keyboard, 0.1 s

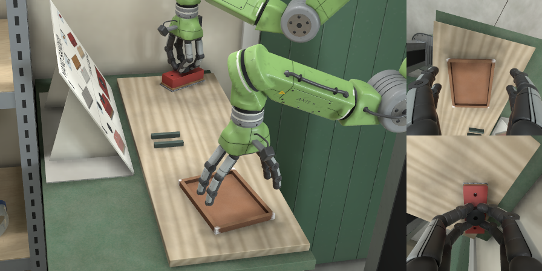R -5 799 1684, -1 100 1, -69 -1 73, 5, tips 19 -8 146, 18 13 145, -18 16 146, -18 -11 145. L 118 766 1083, 0 100 0, -90 0 -43, 126, tips 18 74 147, 18 -74 147, -18 -74 147, -18 74 147. Base. Camera 870, 3 52 86, 100 -6 0

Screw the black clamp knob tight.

R> r1 x5 thumb 0 -5 1 index 0 7 2 middle 0 6 2 ring 0 -7 2
